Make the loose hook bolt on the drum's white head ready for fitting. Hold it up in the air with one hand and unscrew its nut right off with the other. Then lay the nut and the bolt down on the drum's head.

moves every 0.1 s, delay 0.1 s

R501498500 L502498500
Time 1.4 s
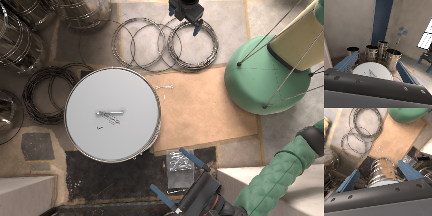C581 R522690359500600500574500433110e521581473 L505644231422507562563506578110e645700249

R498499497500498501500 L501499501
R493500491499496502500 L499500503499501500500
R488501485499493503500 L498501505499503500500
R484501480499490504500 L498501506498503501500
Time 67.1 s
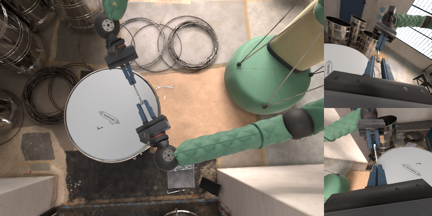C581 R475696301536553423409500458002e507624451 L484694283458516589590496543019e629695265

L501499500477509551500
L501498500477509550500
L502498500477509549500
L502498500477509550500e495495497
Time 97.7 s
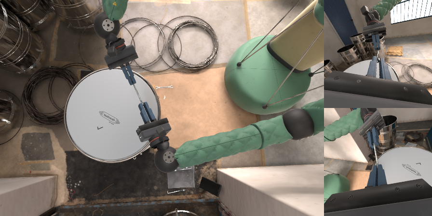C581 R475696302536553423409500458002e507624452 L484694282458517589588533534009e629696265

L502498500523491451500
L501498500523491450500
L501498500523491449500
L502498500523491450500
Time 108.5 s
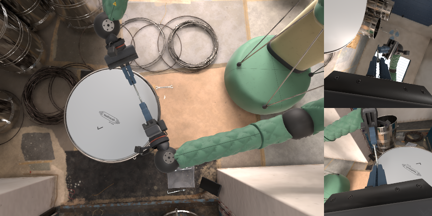C581 R475696301536553423409500457002e507624451 L484694282458516589467406502009e630696265

L501498500523491449500
L501497500523491450500
L501498500523491451500
L502498500523491451500
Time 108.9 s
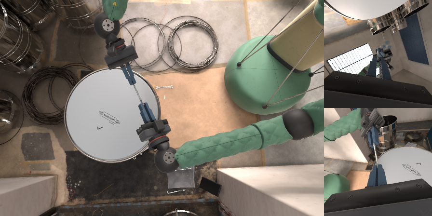C581 R475696301536553423409500458002e507624452 L484693282458517589415458468009e629696265

L502498500523491450500
L502498500523491450500e495494497
L501498500523491450500
L501498500524491450500
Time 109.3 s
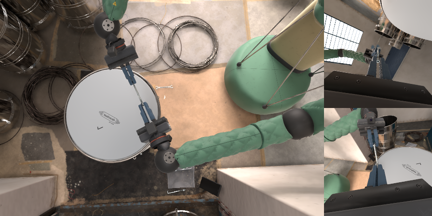C581 R475696301536553423409500458002e507624451 L484694282458517589419538455009e630696264

L501498500524490450500
L502498500524490449500
L502498500523491450500
L501498500523491451500e494493497
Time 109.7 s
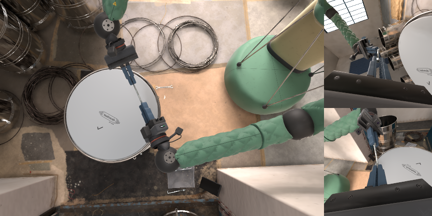C581 R475696301536553423409500458002e507624452 L484693282458517589477593472009e630696265

L501498500524491450500
L502498500524491450500
L502498500524491450500
L502498500524491450500
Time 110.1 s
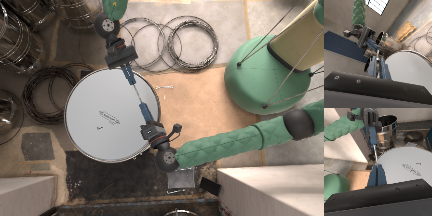C581 R475696301536553423409500458002e507624451 L484694282458517589549587507009e630696264

L501498500524491449500
L501498500523491450500
L502498500523491451500e495494497
L502498499524491450500
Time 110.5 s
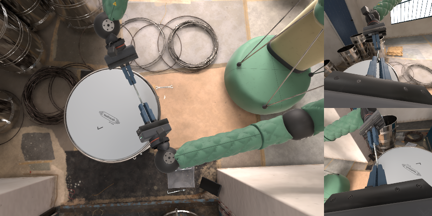C581 R475696301536553423409500458002e507624451 L484693282458516589590524537009e630696264

L502498499524491450500
L502498499523491450500
L502498498523491449500
L502497498523491450500
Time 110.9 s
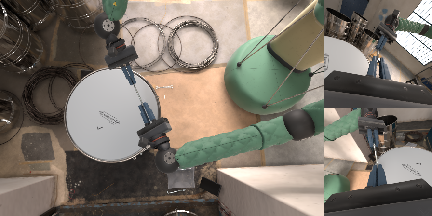C581 R475696301536553423409500458002e507624451 L484693281458516589571444543009e630696264

L503497498521491454500
L503498498514494470500
L502498498
hold
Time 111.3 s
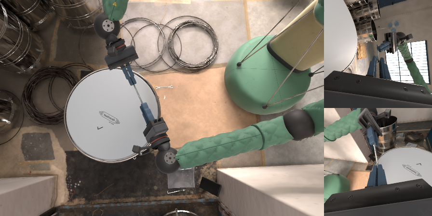C581 R475696301536553423409500457002e507624451 L485693281458516589526408529009e630696264

hold
L502498499497501506509
L502498499494503513500
L502498499487506528500e494494497
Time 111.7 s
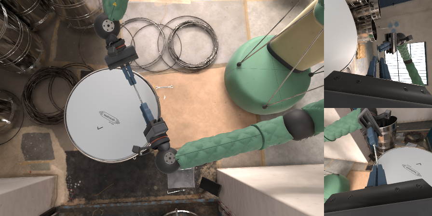C581 R475696301536553423409500458002e507624451 L485693281458517589531410531009e630696264

L501498500480508543500
L501498501477509550500
L501498501477509551500
L501498501477509551500
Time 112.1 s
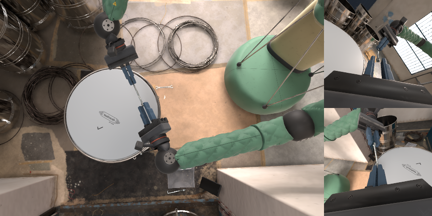C581 R475696301536553423409500458002e507624452 L485693281458516589579457545018e630696264

L501498501477509550500
L501498501476509550500e494493498
L501498501476509550500
L501498500476510551500
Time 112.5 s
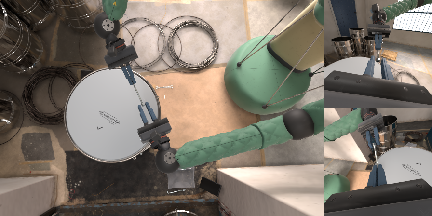C581 R475696301536553423409500458002e507624451 L484693281458517589587536534018e630696264

L502499500477510551500
L501498500477509551500
L501498500477509550500
L501497500476509549500
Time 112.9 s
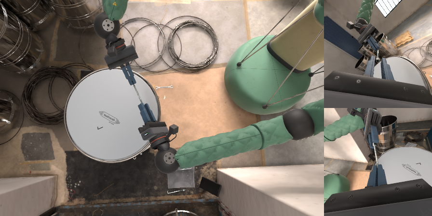C581 R475696301536553423409500458002e507624451 L484694281458516589537593501018e630696265

L502498500477509549500
L502498501476509551500e495496498
L501499501476509551500
L501498500477509550500
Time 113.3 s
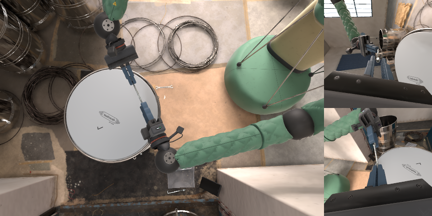C581 R475696301536553423409500458002e507624451 L485693281458516589473591470018e630696264

L501498500476510551500
L501498500476509550500
L501498500477509550500
L502498500477509551500
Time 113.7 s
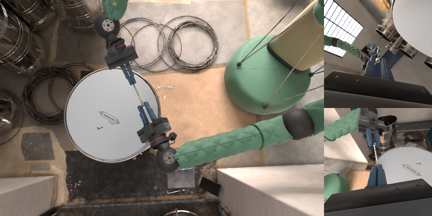C581 R475696301536553423409500458002e507624452 L484693281458517589414525455018e630696265

L502498500476509551500
L501498500476509550500e495494497
L501498500476509551500
L501498500477509550500
